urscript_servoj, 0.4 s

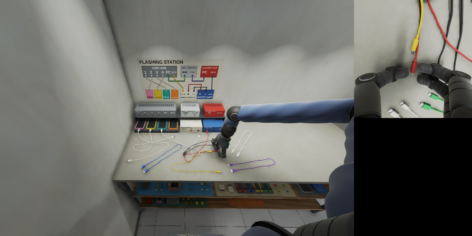R joints 90 63 -115 120 -66 -16 144, 599 -396 5, 8 0 -100, 100 -1 8, 18, tips 0 -21 158, 15 20 160, -15 20 160. Torso joints 755. Base. Camera 139 -22 761, 76 -11 -65, -15 -99 -1
servoj([1.5713, 1.1079, -1.9986, 2.0889, -1.1481, -0.2781, 2.5134])
rq_move(225)
set_thumb([0.000, -0.021, 0.158])
set_index([0.015, 0.020, 0.160])
set_middle([-0.015, 0.020, 0.160])
set_torso([0.755])
set_base([0.000, 0.000, 0.0000])

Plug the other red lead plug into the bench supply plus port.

servoj([1.5611, 1.0490, -1.9817, 2.0595, -1.1883, -0.2219, 2.6288])
rq_move(237)
set_thumb([0.000, -0.016, 0.157])
set_index([0.015, 0.016, 0.158])
set_middle([-0.015, 0.016, 0.158])
set_base([0.000, 0.000, -0.0002])
